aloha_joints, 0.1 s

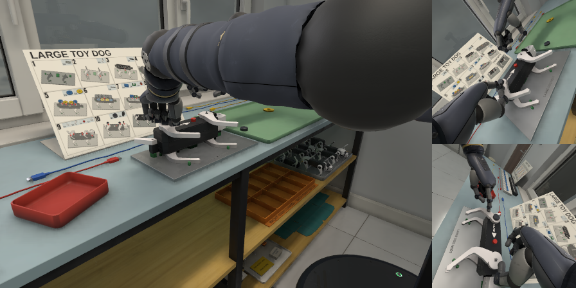R joints 80 35 -79 98 67 -63 27, 583 -57 858, -1 0 -100, 79 62 -1, 21, tips 17 22 106, 17 71 107, 6 44 74, -10 40 66, -21 39 60. L joints 77 49 -82 91 96 -45 -21, 600 157 818, 8 -11 -99, -56 82 -14, 0, tips 33 -78 94, 29 -110 121, 6 -40 64, -10 -38 59, -22 -37 55. Torso joints 563. Base. Camera 337 671 1024, 27 -89 -37, -96 -29 2
[1.337, 0.864, -1.436, 1.596, 1.668, -0.780, -0.358, 0.00, 0.033, -0.078, 0.094, 0.029, -0.110, 0.121, 0.006, -0.040, 0.064, -0.010, -0.038, 0.059, -0.022, -0.037, 0.055, 1.400, 0.605, -1.372, 1.707, 1.178, -1.104, 0.466, 0.21, 0.017, 0.022, 0.106, 0.017, 0.071, 0.107, 0.006, 0.044, 0.074, -0.010, 0.040, 0.066, -0.021, 0.039, 0.060, 0.563, 0.000, 0.000, 0.000]

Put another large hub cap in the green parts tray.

[1.338, 0.865, -1.434, 1.597, 1.670, -0.781, -0.358, 0.00, 0.033, -0.079, 0.095, 0.029, -0.110, 0.121, 0.006, -0.040, 0.064, -0.010, -0.038, 0.059, -0.022, -0.038, 0.055, 1.410, 0.446, -1.371, 1.521, 1.209, -1.081, 0.357, 0.22, 0.017, 0.022, 0.106, 0.017, 0.072, 0.108, 0.006, 0.044, 0.074, -0.010, 0.040, 0.066, -0.021, 0.039, 0.060, 0.563, 0.000, 0.000, 0.000]
